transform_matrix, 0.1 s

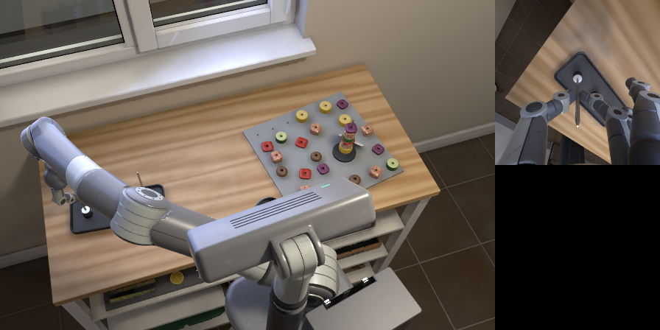R 656 402 981, 0 0 -100, 48 -88 0, 2, tips 0 -14 176, 30 94 177, 0 12 178, -30 100 175. Base. Camera -228 314 2266, 48 -26 -84, -48 -88 0
matrix: 0.875 0.484 -0.001 0.656 0.484 -0.875 0.001 0.402 -0.001 -0.001 -1.000 0.981; gripper: 0.002; thumb: 0.000 -0.014 0.176; index: 0.030 0.094 0.177; middle: 0.000 0.012 0.178; ring: -0.030 0.100 0.175
base: 0.000 0.000 0.000

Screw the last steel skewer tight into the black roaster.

matrix: 0.926 0.379 -0.001 0.656 0.379 -0.926 0.001 0.402 -0.001 -0.001 -1.000 0.980; gripper: 0.007; thumb: 0.000 -0.017 0.175; index: 0.030 0.095 0.176; middle: 0.000 0.014 0.178
